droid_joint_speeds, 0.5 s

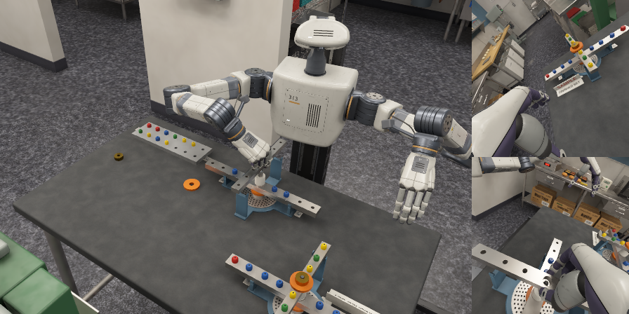R joints 96 33 -74 90 123 -79 -14, 482 -34 147, -30 5 -95, 16 99 0, 11, tips 15 28 124, 15 62 125, 7 45 63, -10 43 56, -22 42 51. L joints 95 64 -57 95 77 -95 27, 557 383 212, 0 0 -100, -100 0 0, 96, tips 15 12 123, 21 -106 124, 4 -106 125, -13 -107 122, -28 -104 102. Torso joints 545. Base. Camera 1465 308 971, -73 -32 -61, -41 91 2

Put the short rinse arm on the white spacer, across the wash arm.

[-0.11, 0.03, -0.03, 0.06, -0.08, 0.09, -0.03, 1.00, 0.000, 0.000, 0.000, 0.000, 0.000, 0.000, 0.000, 0.000, 0.000, 0.000, 0.000, 0.000, 0.000, 0.000, 0.000, 0.00, 0.00, 0.00, 0.00, 0.00, 0.00, 0.00, 0.00, 0.000, 0.000, 0.000, 0.000, 0.000, 0.000, 0.000, 0.000, 0.000, 0.000, 0.000, 0.000, 0.000, 0.000, 0.000, 0.000, 0.000, 0.000, 0.000]
